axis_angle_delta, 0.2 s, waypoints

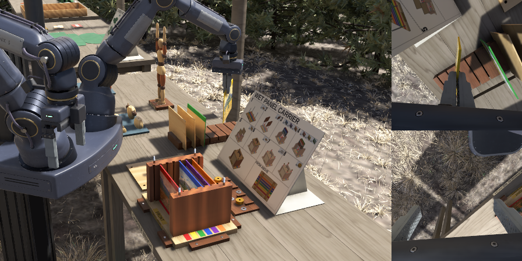R 269 -371 1141, 0 0 -100, 0 100 0, 110. L 459 482 1028, 1 -1 -100, -100 -3 -1, 2. Base. Camera 800 -1221 1629, -24 88 -41, 96 27 2

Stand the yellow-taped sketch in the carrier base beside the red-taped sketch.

right position: 0.0 0.1 0.0; rotation: 0.45 -0.89 0.01 0.1
left position: -1.9 -5.9 1.1; rotation: 0.00 0.00 -1.00 17.5; gripper: 0.0
base: 0.0 0.1 -0.1
